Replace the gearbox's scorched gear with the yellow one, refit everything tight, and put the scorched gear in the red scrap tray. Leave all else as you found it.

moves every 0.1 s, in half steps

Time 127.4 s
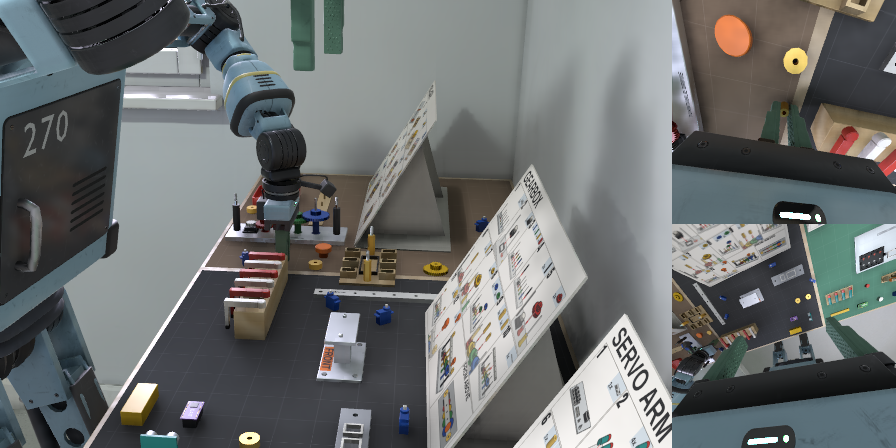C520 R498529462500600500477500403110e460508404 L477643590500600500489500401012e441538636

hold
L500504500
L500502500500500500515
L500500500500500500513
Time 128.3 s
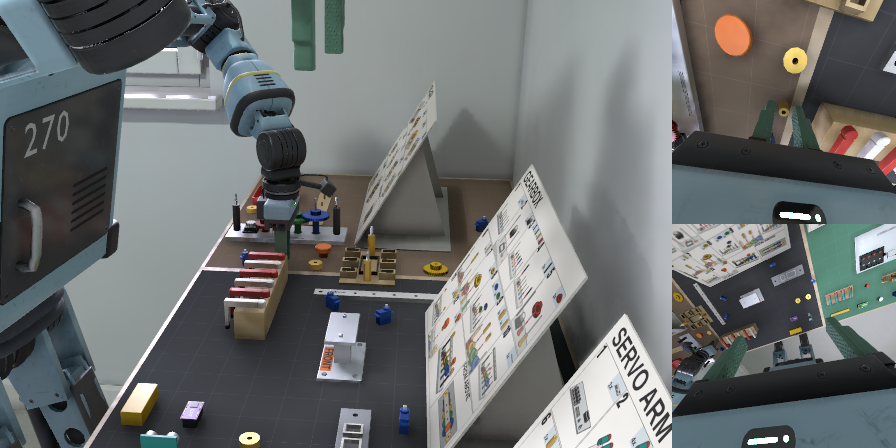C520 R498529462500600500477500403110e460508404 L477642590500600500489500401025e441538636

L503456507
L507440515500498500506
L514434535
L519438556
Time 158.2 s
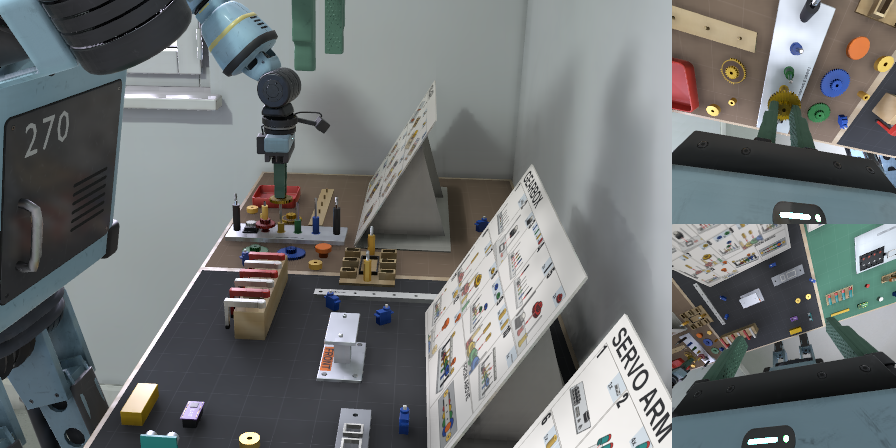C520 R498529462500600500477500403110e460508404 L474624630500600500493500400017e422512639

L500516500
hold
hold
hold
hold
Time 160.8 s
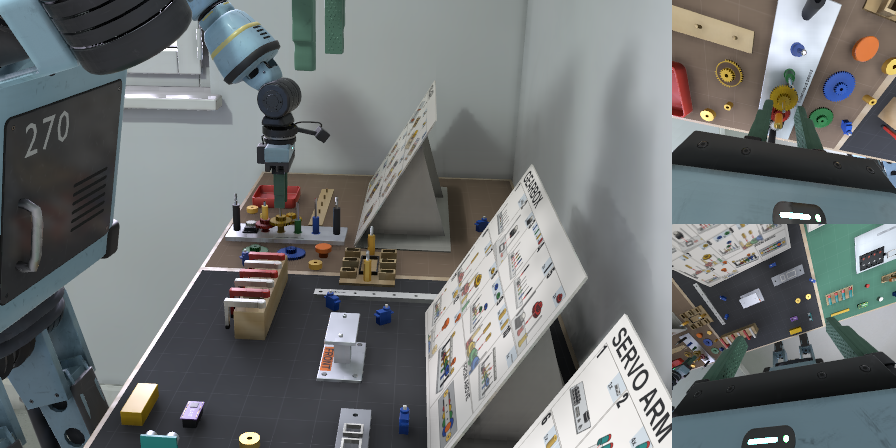C520 R498529462500600500477500403110e460508404 L474627630500600500493500400031e424513639

L492456484500502500504
L483476463
L472492443500502500500
L463502429
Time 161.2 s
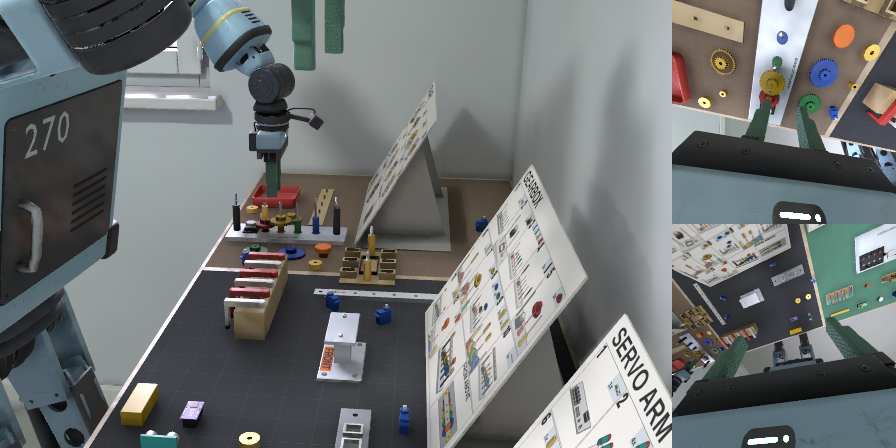C520 R498529462500600500477500403110e460508404 L470620622500600500492500400035e420509638

L461506425
L467522437500502500500
L477542456
L489558477
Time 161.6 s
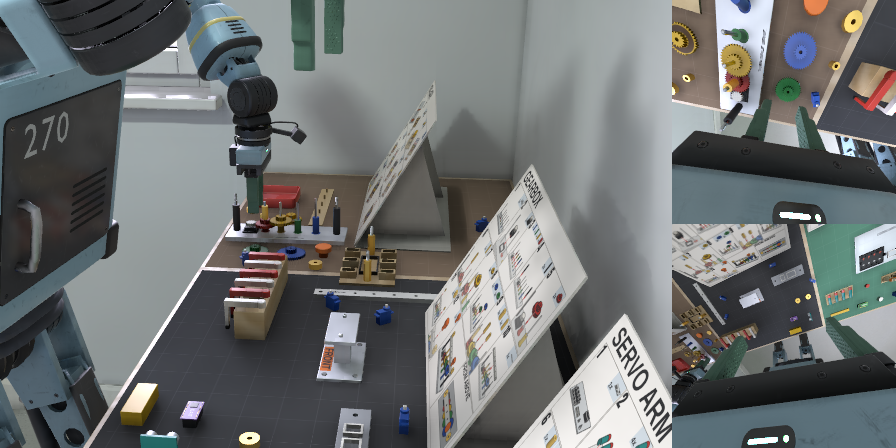C520 R498529462500600500477500403110e460508404 L463625609500600500491500400035e422511639

L497566490500502500500
L498554499500502500500
L500532500
L500514500
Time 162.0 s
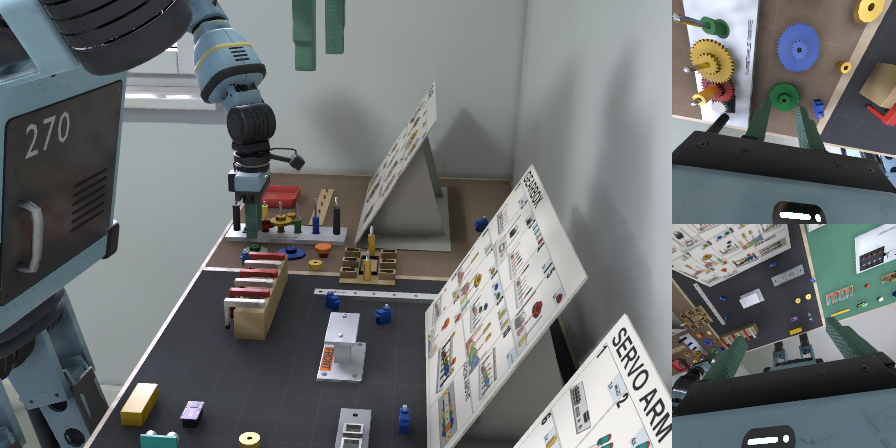C520 R498529462500600500477500403110e460508404 L462636608500600500490500401035e428520639

hold
hold
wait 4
L500506500
L502514501
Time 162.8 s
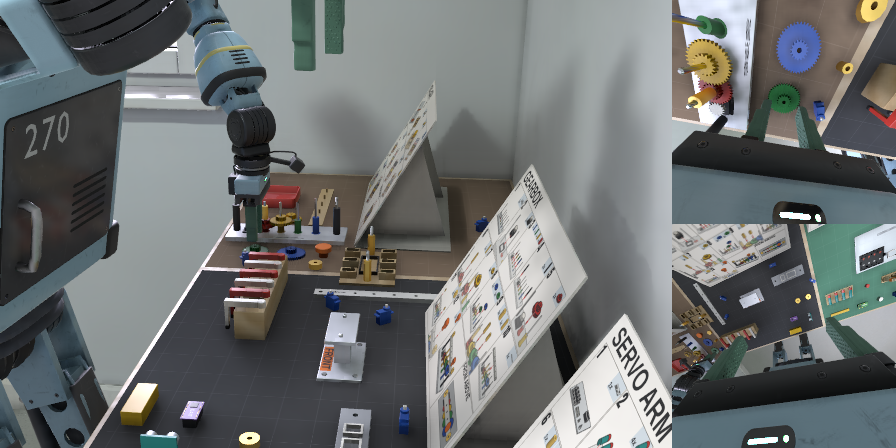C520 R498529462500600500477500403110e460508404 L462638608500600500490500401035e429520639

L502524501
L500530500
L500526500
L500518500
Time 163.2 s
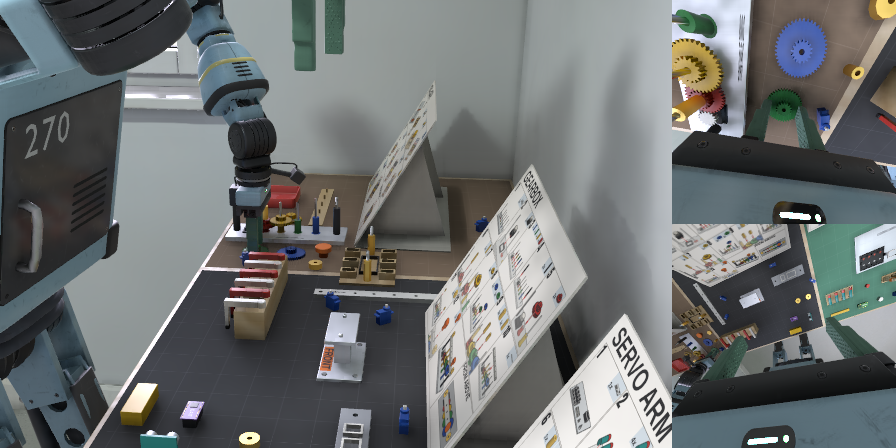C520 R498529462500600500477500403110e460508404 L463643608500600500490500400035e431525639

L500508500
hold
hold
L500500500500500500473
hold
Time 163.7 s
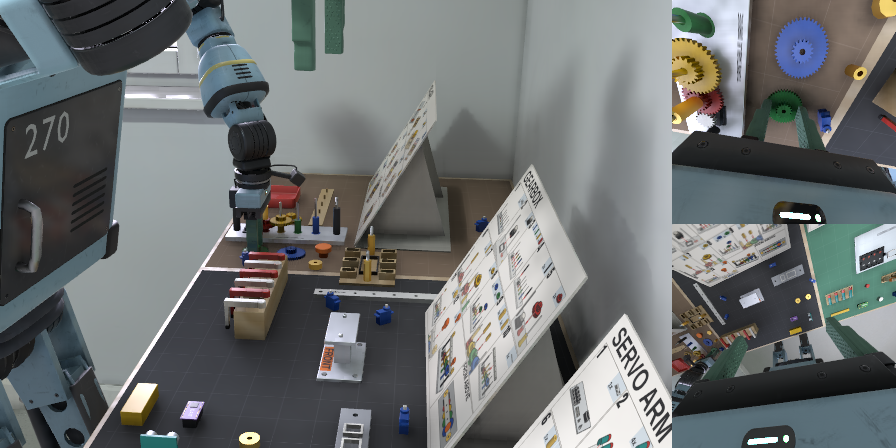C520 R498529462500600500477500403110e460508404 L462644608500600500490500401034e432525639

hold
hold
L500498500
L500486500
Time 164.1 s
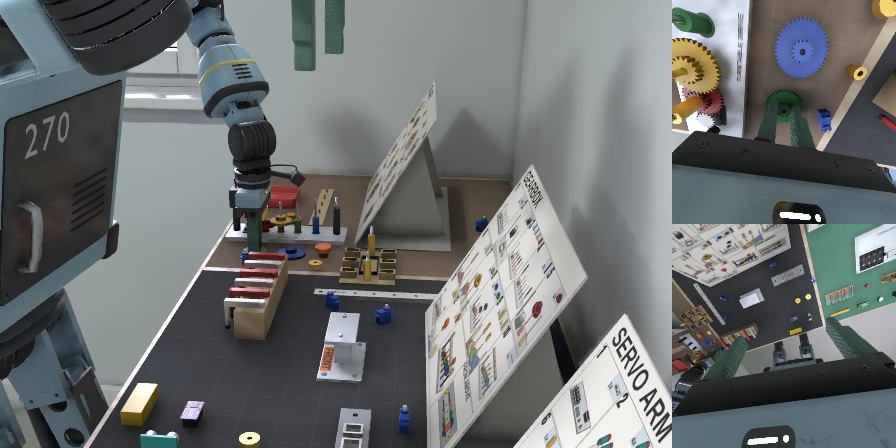C520 R498529462500600500477500403110e460508404 L462644608500600500490500401017e432525639

L500470500
L500444500
L502420501e456446500
L513410512
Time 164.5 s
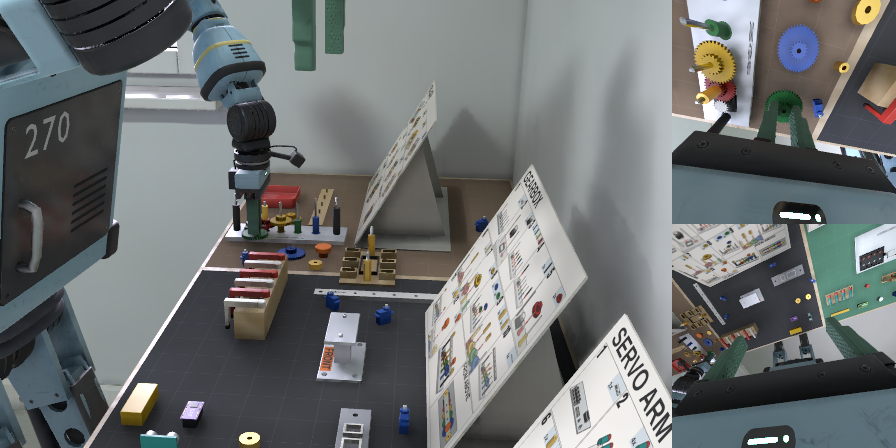C520 R498529462500600500477500403110e460508404 L463632608500600500490500401017e426517639

L525418528
L544442549499500502500
L561468566
L567488571
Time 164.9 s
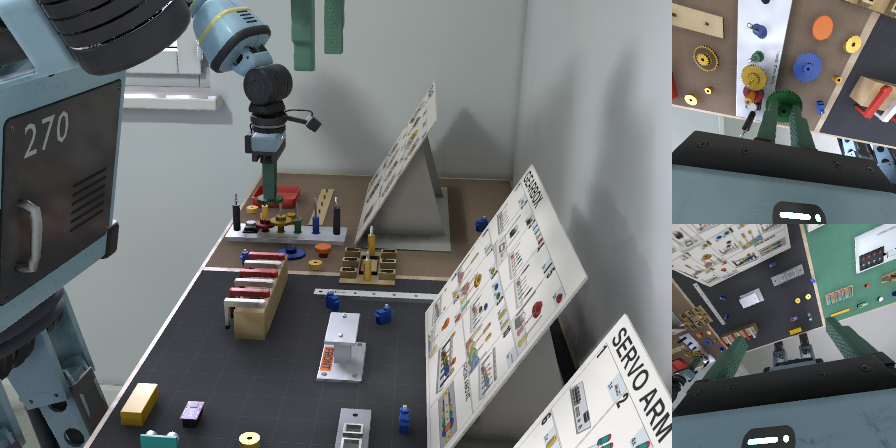C520 R498529462500600500477500403110e460508404 L472619618500600500490500401017e421510638

L564496566
L546500548
L528500530
L512500514
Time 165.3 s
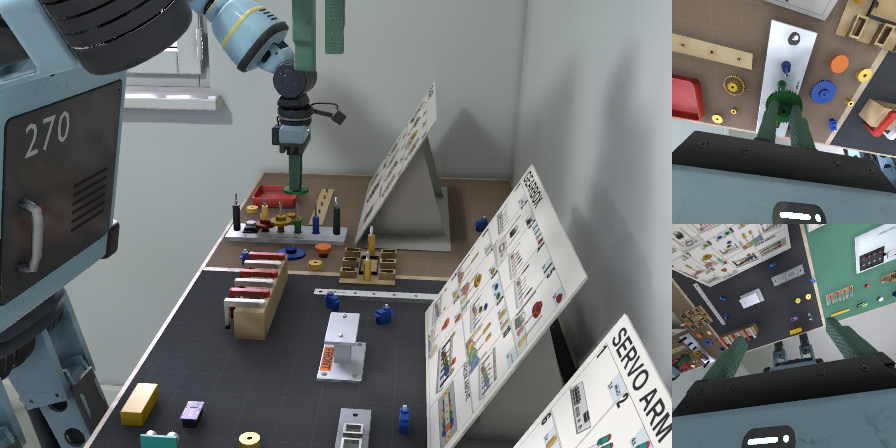C520 R498529462500600500477500403110e460508404 L482618629500600500490500401017e424514639

hold
L500500500
hold
hold
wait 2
